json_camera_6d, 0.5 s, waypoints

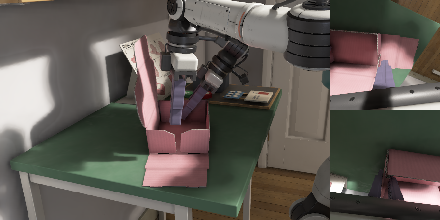R 58 10 1075, -57 75 33, -10 34 -94, 16. L 25 21 809, -7 91 41, 13 41 -90, 0. Camera 1200, -5 -94 -33
{"right": {"position": [0.058, 0.010, 1.075], "rotation": [0.815, 0.567, 0.117, -0.100, 0.336, -0.936], "gripper": 0.016}, "left": {"position": [0.025, 0.021, 0.809], "rotation": [0.989, 0.010, 0.146, 0.128, 0.415, -0.901], "gripper": 0.000}}

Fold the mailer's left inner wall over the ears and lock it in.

{"right": {"position": [0.059, 0.011, 1.075], "rotation": [0.812, 0.574, 0.107, -0.107, 0.327, -0.939], "gripper": 0.016}, "left": {"position": [0.016, 0.090, 0.714], "rotation": [0.994, 0.108, 0.006, -0.034, 0.365, -0.930], "gripper": 0.000}}
